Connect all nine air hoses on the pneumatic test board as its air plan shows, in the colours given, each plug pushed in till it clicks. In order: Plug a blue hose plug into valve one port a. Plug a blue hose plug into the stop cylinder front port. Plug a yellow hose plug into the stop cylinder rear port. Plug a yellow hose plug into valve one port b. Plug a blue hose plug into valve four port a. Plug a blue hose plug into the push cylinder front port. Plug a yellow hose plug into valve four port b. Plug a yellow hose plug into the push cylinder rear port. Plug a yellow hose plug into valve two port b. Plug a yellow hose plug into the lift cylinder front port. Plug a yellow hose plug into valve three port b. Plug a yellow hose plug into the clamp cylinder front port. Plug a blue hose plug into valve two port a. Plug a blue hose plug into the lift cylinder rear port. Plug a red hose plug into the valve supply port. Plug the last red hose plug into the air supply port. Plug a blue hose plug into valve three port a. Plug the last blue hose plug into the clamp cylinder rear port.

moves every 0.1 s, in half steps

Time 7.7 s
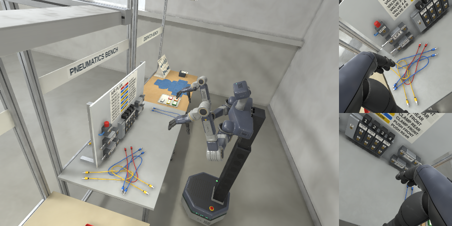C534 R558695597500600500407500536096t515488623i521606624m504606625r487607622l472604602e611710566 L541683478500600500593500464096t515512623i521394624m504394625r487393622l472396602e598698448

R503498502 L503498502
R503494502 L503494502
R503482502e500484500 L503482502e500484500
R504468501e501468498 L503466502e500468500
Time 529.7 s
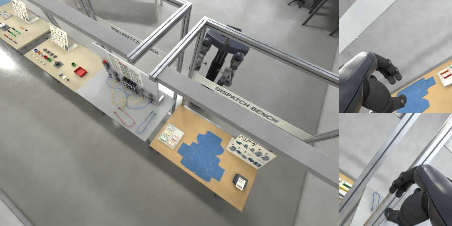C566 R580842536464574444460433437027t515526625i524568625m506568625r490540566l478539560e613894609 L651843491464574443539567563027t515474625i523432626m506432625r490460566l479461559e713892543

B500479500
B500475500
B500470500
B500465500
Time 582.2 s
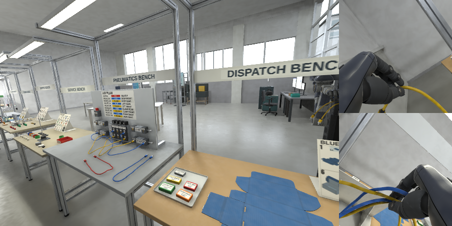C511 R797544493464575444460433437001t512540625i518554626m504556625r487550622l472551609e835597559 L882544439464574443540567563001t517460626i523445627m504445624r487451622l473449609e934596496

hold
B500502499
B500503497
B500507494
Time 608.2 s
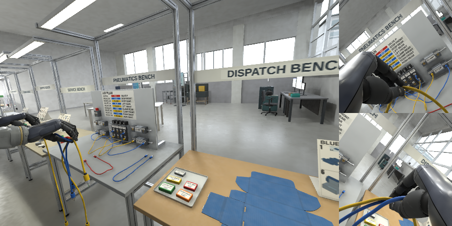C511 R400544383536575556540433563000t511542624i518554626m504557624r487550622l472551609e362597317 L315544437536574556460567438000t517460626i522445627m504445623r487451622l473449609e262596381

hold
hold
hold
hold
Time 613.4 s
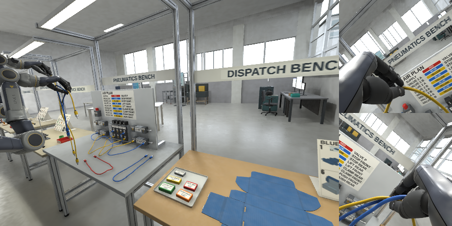C511 R346499464536574556540433563000t511542624i518554626m504557624r487550622l472551609e336551400 L281466520536574556460567438000t517460626i522445627m504446623r487451622l473449609e239520463

B512554500
B511549501
B509543501
B507535500
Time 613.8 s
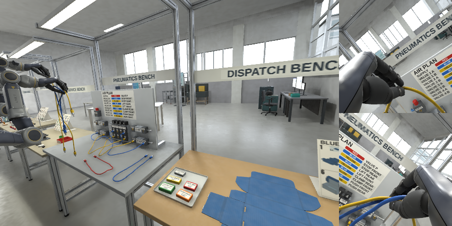C511 R330499480536574556540433563000t511542624i518554626m504557624r487550622l472551609e321551416 L264467536536574556460567437000t517460626i522445627m504446623r487451622l473449609e223520479

B505526500
B503516500
hold
hold
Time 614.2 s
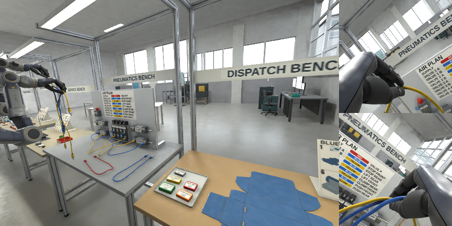C511 R324499485536574556540433563000t511542624i518554626m504557624r487550622l472551609e315551422 L258466541536574556460567437000t517460626i522445627m504446623r487451622l473449609e217520484

B500500500
B501502500
B501504500
B501505500
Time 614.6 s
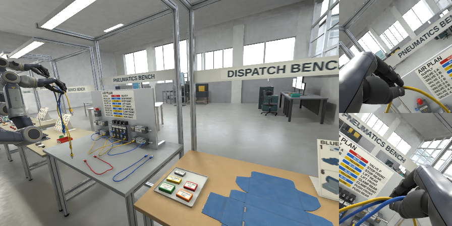C511 R325499485536574556540433563000t511542624i518554626m504557624r487550622l472551609e314551422 L259466541536574556460567438000t517460626i522445627m504446623r487451622l473449609e216520485

B501506500
B502507500
B502507500
B502507500
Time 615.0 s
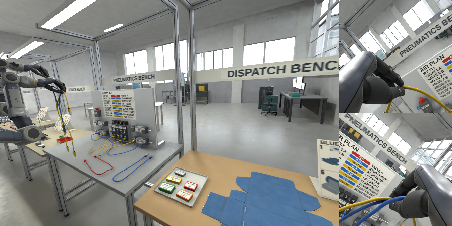C511 R322499488536574556540433563000t511542624i518554626m504557624r487550622l472551609e312551424 L256466544536574556460567438000t517460626i522445627m504446623r487451622l473449609e214520487

B501508500
B502509500
B502510500
B502510500
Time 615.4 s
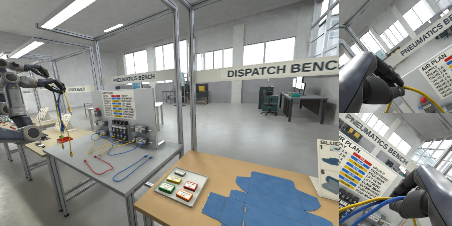C511 R319499490536574556540433563000t511542624i518554626m504557624r487550622l472551609e309551427 L253466546536574556460567438000t517460626i522445627m504446623r487451622l473449609e212520490

B502510500
B502510500
B502511500
B502511500
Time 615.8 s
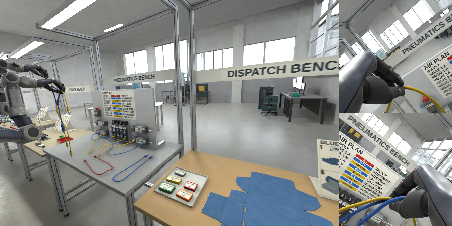C511 R316499494536574556540433563000t511542624i518554626m504557624r487550622l472551609e306551430 L250466550536574556460567438000t517460626i522445627m504446623r487451622l473449609e208520493

B503510500
B502510500
B502510500
B502509500
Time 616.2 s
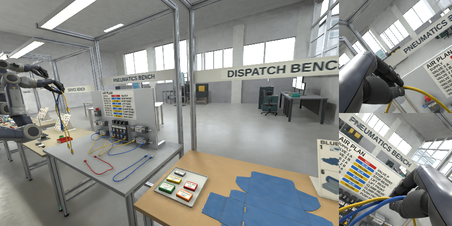C511 R313499497536574556540433563000t511542624i518554626m504557624r487550622l472551609e303551433 L247466553536574556460567437000t517460626i522445627m504446623r487451622l473449609e205520496

B502508500
B502508500
B502508500
B501507500
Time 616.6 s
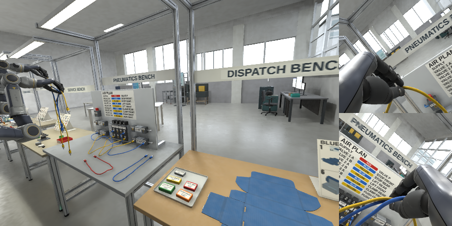C511 R310499499536574556540433563000t511542624i518554626m504557624r487550622l472551609e300551436 L244466555536574556460567438000t517460626i522445627m504446623r487451622l473449609e202520499

B501506500
B501505501
B501504500
B501503500
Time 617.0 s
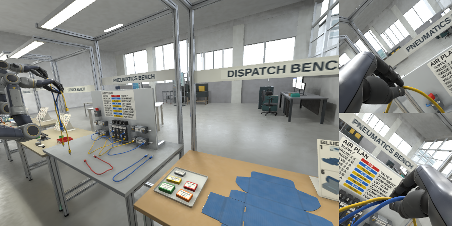C511 R308499501536574556540433563000t511542624i518554626m504557624r487550622l472551609e299551438 L242466557536574556460567437000t517460626i522445627m504446623r487451622l473449609e201520500

B501503500
hold
hold
hold
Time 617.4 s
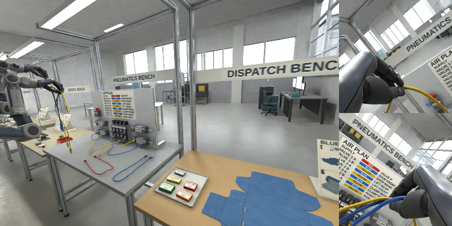C511 R308499502536574556540433563000t511542624i518554626m504557624r487550622l472551609e298551438 L242466558536574556460567437000t517460626i522445627m504446623r487451622l473449609e200520501

hold
B500501500
hold
B500502500
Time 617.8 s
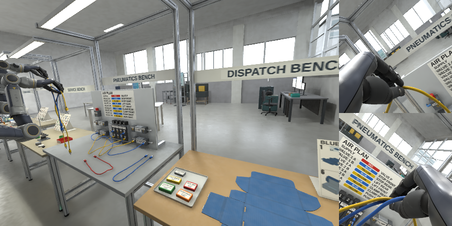C511 R308499502536574556540433563000t511542624i518554626m504557624r487550622l472551609e298551439 L242466558536574556460567438000t517460626i522445627m504446623r487451622l473449609e200520501

B500502500
B501503500
B501503500
B501503500
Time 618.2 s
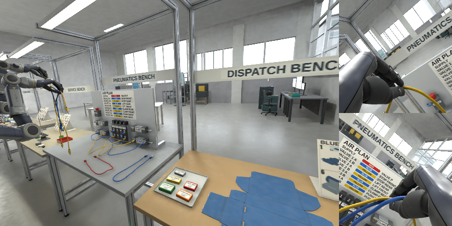C511 R307499503536574556540433563000t511542624i518554626m504557624r487550622l472551609e297551439 L241466559536574556460567437000t517460626i522445627m504446623r487451622l473449609e199520502

B500503500
B501504500
B501504500
B501504500
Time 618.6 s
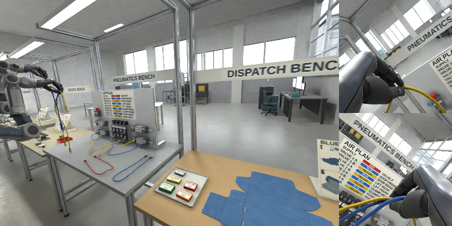C511 R306499504536574556540433563000t511542624i518554626m504557624r487550622l472551609e296551441 L240466559536574556460567438000t517460626i522445627m504446623r487451622l473449609e198520503

B501504500
B501504500
B501505500
B501505500
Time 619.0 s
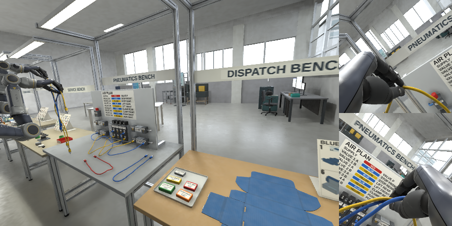C511 R304499505536574556540433563000t511542624i518554626m504557624r487550622l472551609e294551442 L238466561536574556460567437000t517460626i522445627m504446623r487451622l473449609e196520504

B501505500
B501505500
B501505500
B501505500
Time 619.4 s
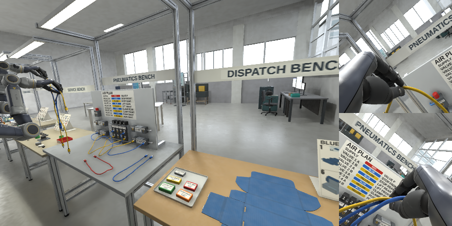C511 R303499507536574556540433563000t511542624i518554626m504557624r487550622l472551609e293551443 L237466563536574556460567437000t517460626i522445627m504446623r487451622l473449609e195520506

B501505500
B501506500
B501506500
B501505500
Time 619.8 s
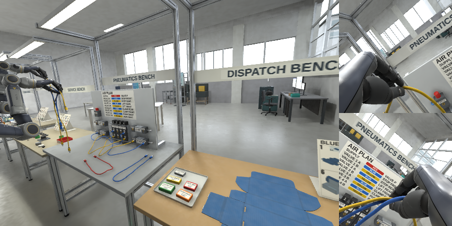C511 R301499509536574556540433563000t511542624i518554626m504557624r487550622l472551609e291551445 L235466564536574556460567438000t517460626i522445627m504446623r487451622l473449609e193520508

B501505500
B501505500
B501505500
B501505500
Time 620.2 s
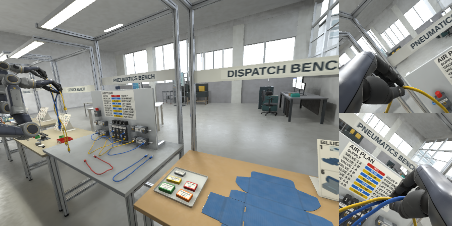C511 R299499510536574556540433563000t511542624i518554626m504557624r487550622l472551609e289551447 L233466566536574556460567437000t517460626i522445627m504446623r487451622l473449609e191520509

B501505500
B501504500
B501504500
B501504500
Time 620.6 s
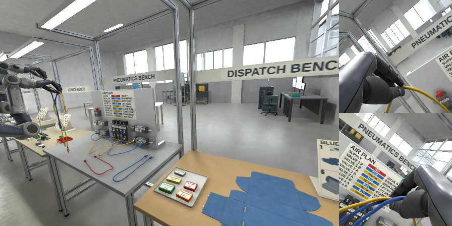C511 R298499512536574556540433563000t511542624i518554626m504557624r487550622l472551609e288551448 L232466567536574556460567437000t517460626i522445627m504446623r487451622l473449609e190520510

B501504500
B501504500
B501504500
B501503500
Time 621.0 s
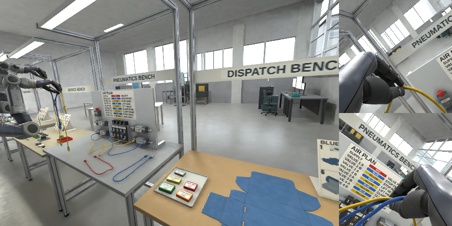C511 R297499513536574556540433563000t511542624i518554626m504557624r487550622l472551609e287551449 L231466569536574556460567438000t517460626i522445627m504446623r487451622l473449609e189520512

B501503500
hold
B500502500
B500502500
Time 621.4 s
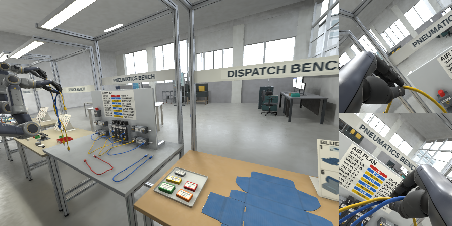C511 R296499514536574556540433563000t511542624i518554626m504557624r487550622l472551609e286551450 L230466570536574556460567437000t517460626i522445627m504446623r487451622l473449609e188520513

hold
B500501500
hold
hold
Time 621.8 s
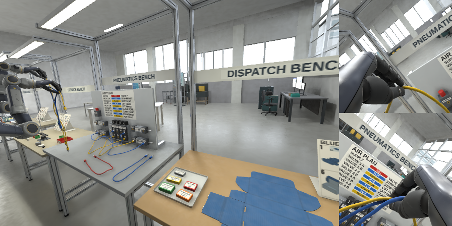C511 R295499514536574556540433563000t511542624i518554626m504557624r487550622l472551609e286551450 L229466570536574556460567438000t517460626i522445627m504446623r487451622l473449609e188520513

B501502500
B502508500
B504518500
B506528501
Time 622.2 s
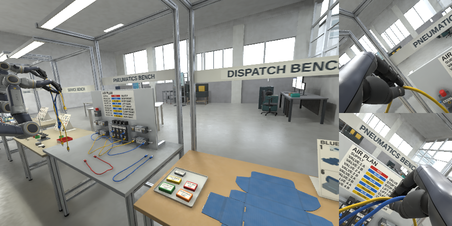C511 R294498515536574557540433562000t511542624i518554626m504557624r487550622l472551609e283551453 L228466571536574557460567438000t517460626i522445627m504446623r487451622l473449609e185520516

B508537501
B509545500
B511551500
B512555500
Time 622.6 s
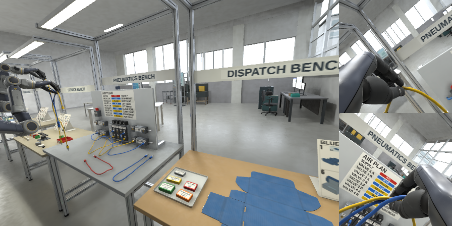C511 R281499528536574556540433563000t511542624i518554626m504557624r487550622l472551609e269551467 L215466584536574556460567437000t517460626i522445627m504446623r487451622l473449609e171520529

B512557501
B512557500
B512555500
B511551500
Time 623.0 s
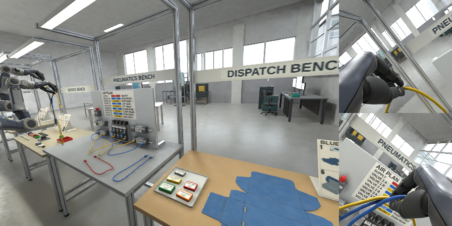C511 R262499546536574556540433563000t511542624i518554626m504557624r487550622l472551609e251551485 L196466602536574556460567437000t517460626i522445627m504446623r487451622l473449609e153520547

B510546501
B508539501
B506531500
B504521500
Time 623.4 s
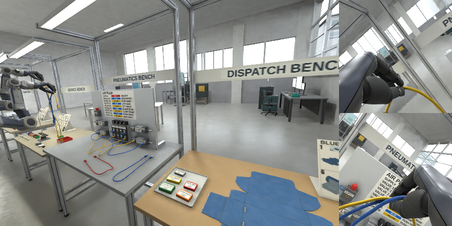C511 R247499561536574556540433563000t511542624i518554626m504557624r487550622l472551609e238551497 L181467617536574556460567437000t517460626i522445627m504446623r487451622l473449609e140520559

B503510500
hold
B500501500
hold
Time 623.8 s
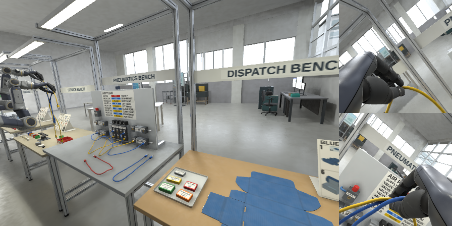C511 R246499562536574557540433563000t511542624i518554626m504557624r487550622l472551609e236551499 L180466618536574557460567438000t517460626i522445627m504446623r487451622l473449609e138520561

B501503500
B501504500
B501506500
B501506500
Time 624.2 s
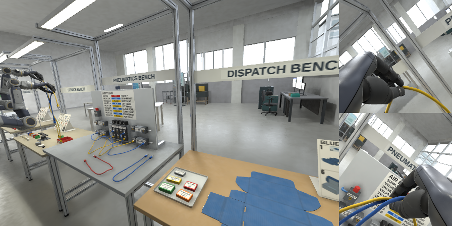C511 R244499564536574556540433563000t511542624i518554626m504557624r487550622l472551609e235551500 L178466620536574556460567437000t517460626i522445627m504446623r487451622l473449609e136520562

B502507500
B502507500
B502508500
B501509500
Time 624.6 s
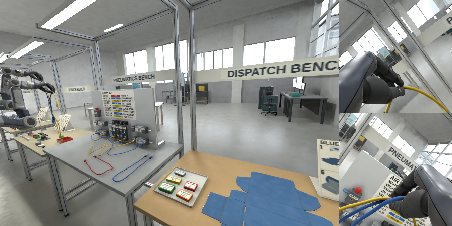C511 R242499566536574557540433563000t511542624i518554626m504557624r487550622l472551609e232551503 L176466622536574557460567437000t517460626i522445627m504446623r487451622l473449609e134520565

B502509500
B502510500
B502510500
B502510500
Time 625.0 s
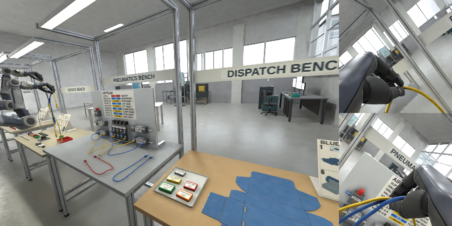C511 R239499569536574556540433563000t511542624i518554626m504557624r487550622l472551609e229551506 L172466625536574556460567437000t517460626i522445627m504446623r487451622l473449609e131520568

B502510500
B502511500
B502510500
B503510500
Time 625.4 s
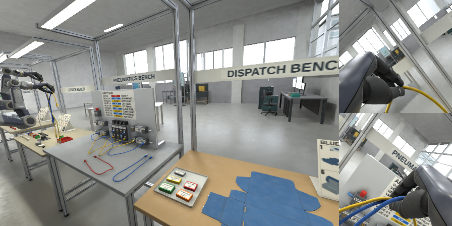C511 R235499572536574556540433563000t511542624i518554626m504557624r487550622l472551609e226551509 L169466628536574556460567437000t517460626i522445627m504446623r487451622l473449609e128520571

B503510500
B502510500
B501509500
B502508500
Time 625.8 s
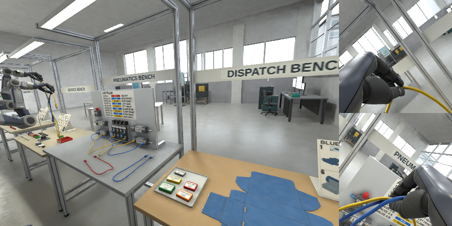C511 R232499576536574556540433563000t511542624i518554626m504557624r487550622l472551609e223551512 L166466631536574556460567437000t517460626i522445627m504446623r487451622l473449609e125520574

B502508500
B502507500
B501507500
B501506500
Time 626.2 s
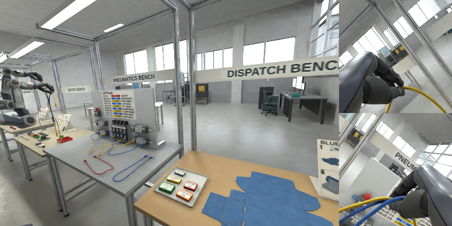C511 R230499578536574556540433563000t511542624i518554626m504557624r487550622l472551609e220551514 L164466634536574556460567437000t517460626i522445627m504446623r487451622l473449609e122520576

B501505500
B501503500
B500503500
hold
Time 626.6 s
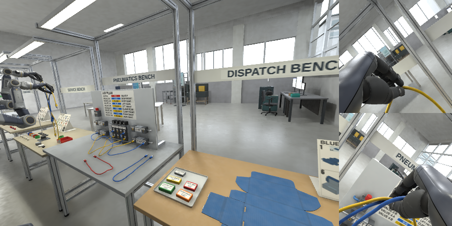C511 R229499579536574556540433563000t511542624i518554626m504557624r487550622l472551609e219551516 L163466635536574556460567437000t517460626i522445627m504446623r487451622l473449609e121520578

hold
hold
B501501500
hold
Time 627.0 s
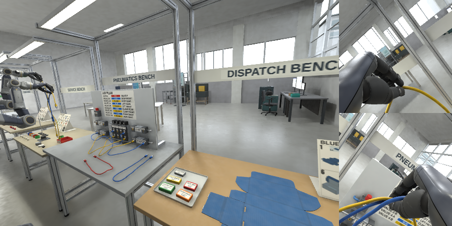C511 R229499579536574557540433563000t511542624i518554626m504557624r487550622l472551609e219551516 L162466635536574557460567437000t517460626i522445627m504446623r487451622l473449609e121520578

B501502500
B500503500
B500504500
B501504500
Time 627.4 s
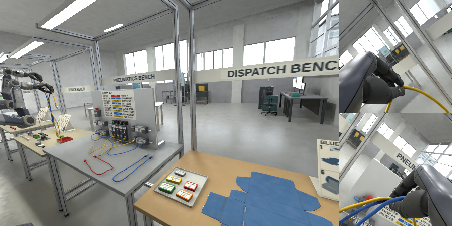C511 R228499580536574556540433563000t511542624i518554626m504557624r487550622l472551609e218551517 L162466636536574556460567437000t517460626i522445627m504446623r487451622l473449609e120520579

B501504500
B501504500
B501505500
B501505500
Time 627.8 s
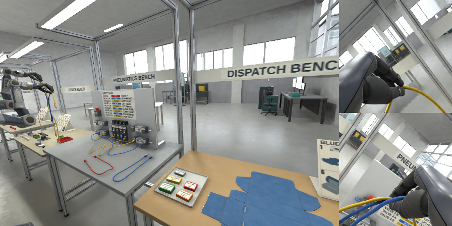C511 R226499582536574557540433563000t511542624i518554626m504557624r487550622l472551609e217551518 L160466637536574556460567437000t517460626i522445627m504446623r487451622l473449609e119520580

B501505500
B501505501
B501505500
B501505500
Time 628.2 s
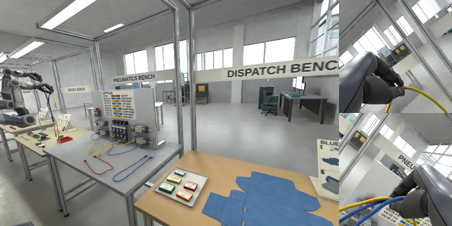C511 R224499583536574557540433563000t511542624i518554626m504557624r487550622l472551609e215551520 L158466639536574556460567437000t517460626i522445627m504446623r487451622l473449609e117520582

B501505500
B501504500
B501504500
B501504500
